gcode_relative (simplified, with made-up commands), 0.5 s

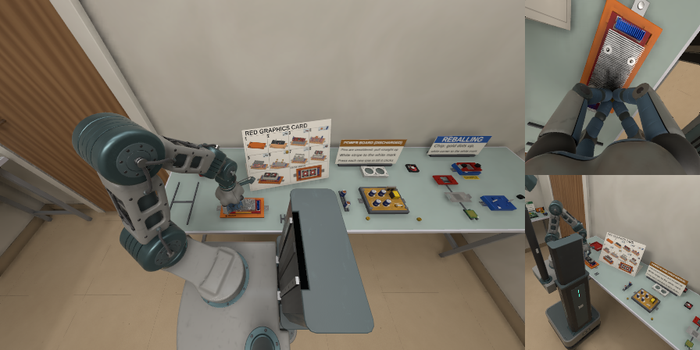R 67 -277 62, 0 0 -100, 34 94 0, 8, tips 0 -14 156, 13 0 156, 0 13 156, -13 0 156. Base. Head -90 52. Camera -60 88 746, 0 -62 -79, -100 0 0

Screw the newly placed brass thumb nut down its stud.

G91 G1 X0.3 Y0.3 Z2.8 A0.0 B0.0 C44.4 S11.3
M100 (thumb) 0.0 -4.0 0.0
M100 (index) 4.7 0.0 1.5
M100 (middle) 0.0 5.9 1.7
M100 (ring) -6.0 0.0 1.7
